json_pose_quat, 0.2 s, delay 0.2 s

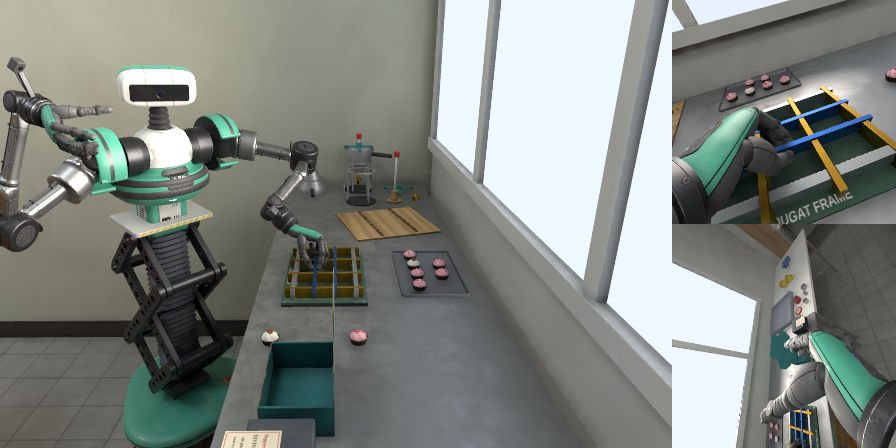R 426 -341 496, 68 73 -4, 66 -63 -40, 96, tips 15 -12 123, 21 106 124, 4 106 125, -13 107 122, -28 104 102. L 564 154 39, 41 -21 -89, -71 -68 -17, 3, tips 15 -38 124, 23 -56 125, 7 -56 125, -10 -43 56, -22 -42 51. Base. Camera 1518 -777 660, -64 69 -35, 73 68 0
{"right": {"position": [0.426, -0.341, 0.496], "rotation": [0.401, -0.706, -0.149, -0.565], "gripper": 0.096, "thumb": [0.015, -0.012, 0.123], "index": [0.021, 0.106, 0.124], "middle": [0.004, 0.106, 0.125], "ring": [-0.013, 0.107, 0.122], "little": [-0.028, 0.104, 0.102]}, "left": {"position": [0.564, 0.154, 0.039], "rotation": [0.010, 0.885, -0.401, 0.237], "gripper": 0.003, "thumb": [0.015, -0.038, 0.124], "index": [0.023, -0.056, 0.125], "middle": [0.007, -0.056, 0.125], "ring": [-0.010, -0.043, 0.056], "little": [-0.022, -0.042, 0.051]}, "base": [0.000, 0.000, 0.000]}

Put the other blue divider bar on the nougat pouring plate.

{"right": {"position": [0.425, -0.341, 0.497]}, "left": {"position": [0.564, 0.154, 0.034], "rotation": [0.030, 0.888, -0.397, 0.229], "gripper": 0.000, "thumb": [0.016, -0.052, 0.119], "index": [0.022, -0.050, 0.123], "middle": [0.006, -0.048, 0.121], "ring": [-0.010, -0.044, 0.056], "little": [-0.021, -0.042, 0.051]}}
